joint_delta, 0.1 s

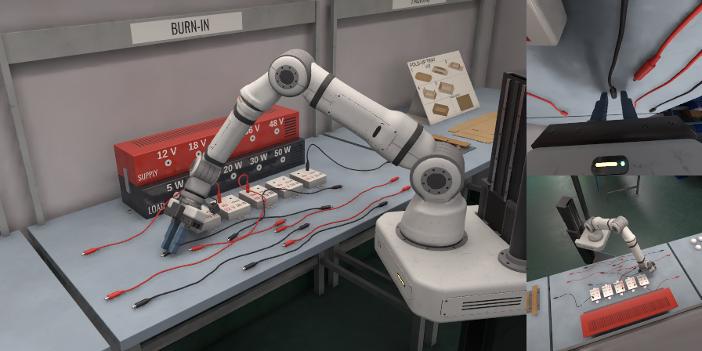R joints 26 53 91 67 40 58, 701 -161 21, 48 43 -77, -67 74 0, 23. Torso joints 484. Base. Camera 547 1021 708, -8 -92 -39, -99 10 -4

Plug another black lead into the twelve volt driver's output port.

R499507498508497492500 B500500500
